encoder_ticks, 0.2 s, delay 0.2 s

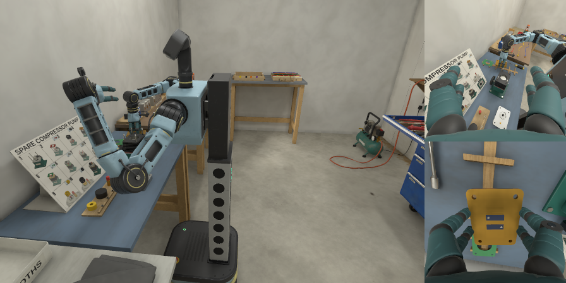R joints 85 60 -92 116 85 -86 -50, 426 -224 82, 0 0 -100, -27 96 0, 76, tips 18 -46 131, 19 46 131, -19 46 131, -19 -46 131. L joints 20 58 35 125 -53 90 -96, 345 240 420, 33 -87 -36, -90 -41 16, 112, tips 19 66 131, 19 -66 131, -19 -66 131, -19 66 131. Torso joints 657. Base. Camera -204 1111 667, 11 -90 -42, -99 -12 0
3012,2729,1005,3363,3014,1074,1482,76,18,-46,131,19,46,131,-19,46,131,-19,-46,131,2276,2702,2451,3469,1442,3070,953,112,19,66,131,19,-66,131,-19,-66,131,-19,66,131,657,0,0,2048

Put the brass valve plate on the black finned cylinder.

3143,2631,1070,3400,3159,956,1424,61,18,-23,129,19,9,125,-19,10,126,-19,-10,126,2279,2705,2450,3467,1444,3069,953,112,19,66,131,19,-66,131,-19,-66,131,-19,66,131,656,0,0,2048
